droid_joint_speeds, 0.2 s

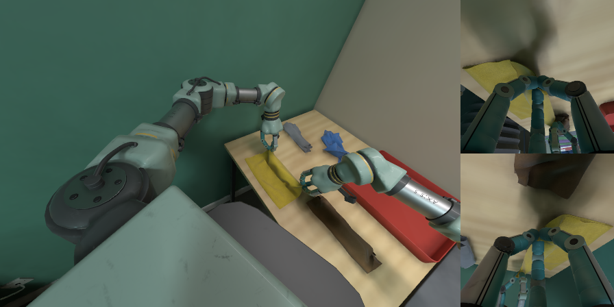R joints 75 23 -88 103 -134 84 93, 492 7 57, 14 30 -94, -81 59 6, 2, tips 0 -5 148, 9 7 148, -8 6 148. L joints 81 36 -93 71 -105 90 -3, 573 209 56, -9 -26 -96, 99 -16 -5, 1, tips 0 7 146, 4 -3 146, -11 -6 146. Torso joints 361. Base. Camera 86 50 591, 49 41 -77, 64 -77 0

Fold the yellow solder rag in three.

[-0.03, 0.14, 0.02, 0.18, 0.05, -0.29, -0.44, 1.00, 0.000, 0.000, 0.000, 0.000, 0.000, 0.000, 0.000, 0.000, 0.000, 0.01, 0.05, 0.03, -0.08, 0.19, 0.07, -0.77, 1.00, 0.000, 0.000, 0.000, 0.000, 0.000, 0.000, 0.000, 0.000, 0.000, 0.000, 0.000, 0.000, 0.00]
